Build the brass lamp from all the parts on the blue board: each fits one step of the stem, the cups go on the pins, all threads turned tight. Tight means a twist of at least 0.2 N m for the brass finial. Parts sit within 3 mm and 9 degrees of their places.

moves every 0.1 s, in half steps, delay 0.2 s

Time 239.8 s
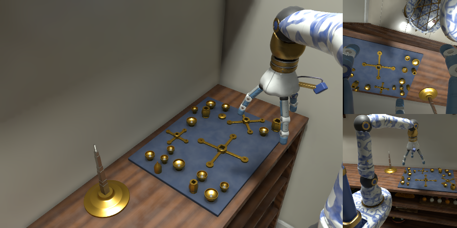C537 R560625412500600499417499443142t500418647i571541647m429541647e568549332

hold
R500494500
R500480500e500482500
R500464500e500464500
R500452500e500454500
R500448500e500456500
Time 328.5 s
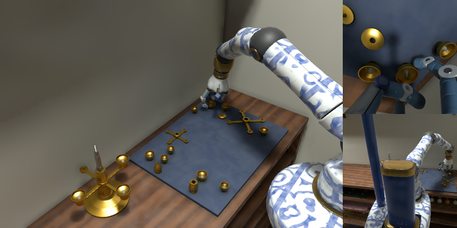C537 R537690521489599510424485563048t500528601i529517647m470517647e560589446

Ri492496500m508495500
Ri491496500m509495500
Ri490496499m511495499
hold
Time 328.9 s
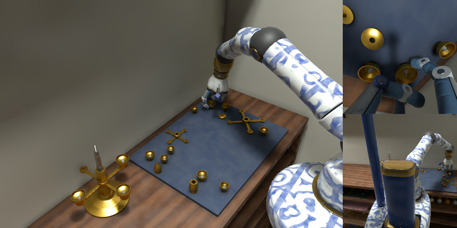C537 R536690522488599510424485563043t500528603i526514650m473515650e560589446

Rm510497498
hold
Ri490497498
hold
R501500498
R501486498
R500468500
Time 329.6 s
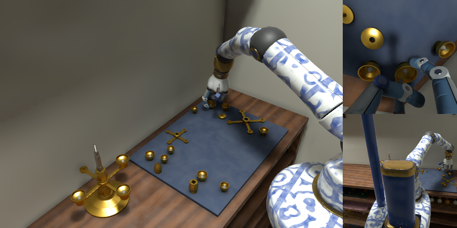C537 R536689522488599510424485563042t500528603i526513651m474513651e560589446

R500448500
R500436500
R500446500
R500462500
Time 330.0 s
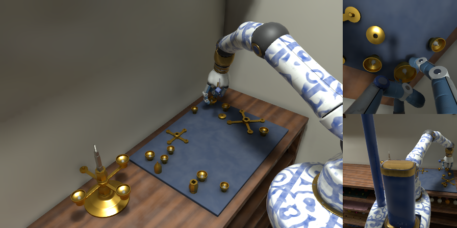C537 R537682521488599510424485563041t500528603i526512651m474512651e561585444

R500480500
R500492500
hold
hold
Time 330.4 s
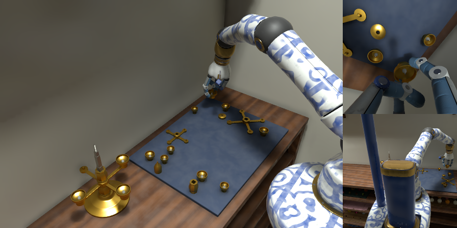C537 R537675521489599510424485563041t500528603i526512651m474512651e561581443

hold
B500507500
B500518500
B500531500
B500540500
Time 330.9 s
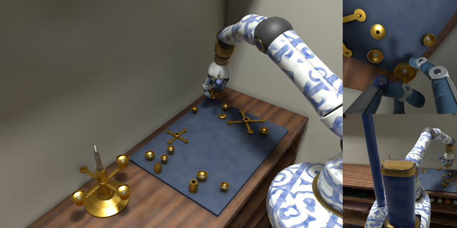C537 R536675521489599510424485563041t500528603i526512651m474512651e561581442

B500546499
B500548499
B501547499
B501541500
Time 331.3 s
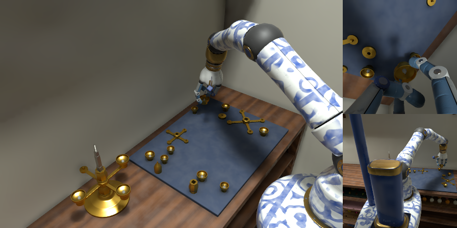C537 R526675509489599510424485563041t500528603i526512651m474512651e551581430

B500531500
B500518500
hold
hold
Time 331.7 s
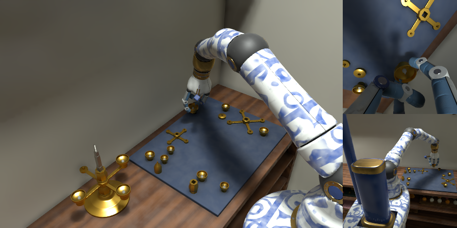C537 R515675496489599510424485563041t500528603i526512651m474512651e540581417

hold
hold
hold
hold
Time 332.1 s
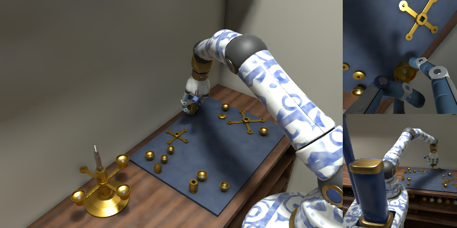C537 R514675495489599510424485563041t500528603i526512651m474512651e539581416

hold
hold
hold
R483492483
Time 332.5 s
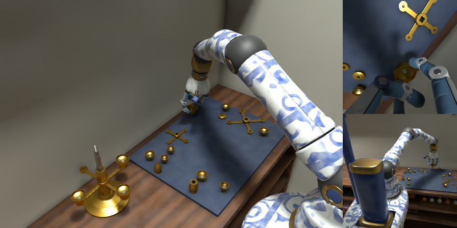C537 R514675495489599510424485563041t500528603i526512651m474512651e539581416

R464484465
R439474445
R423470429
R411464418
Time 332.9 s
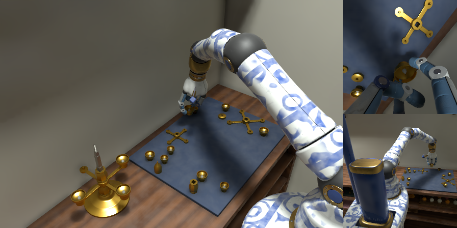C537 R511673491488599510424485563041t500528603i526512651m474512651e537579413

R407462413
R405462412
R405464412
R404464414e465488439
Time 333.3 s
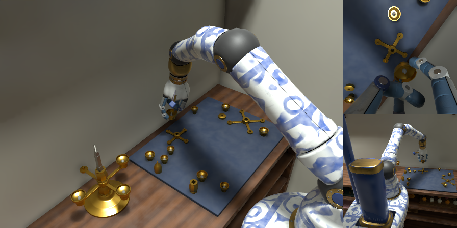C537 R493666475489599510424485563041t500528603i526512651m474512651e530571400

R404464414e466494440
R404462414e470498445
R406462415e472502449
R405464412499498502500e472508453
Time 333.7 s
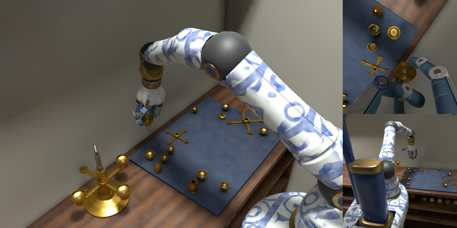C537 R473659456489599510424485563041t500528603i526512651m474512651e523568387

R405464412
R405464412
R406466415
R411478418
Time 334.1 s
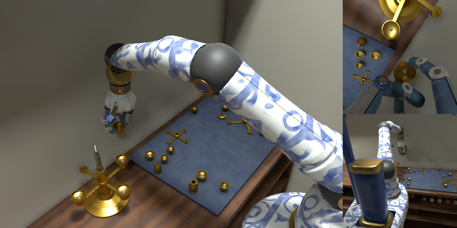C537 R452651438489599510424485563041t500528603i526512651m474512651e517570377

R422492426
R447514451
R473528476
R491522491
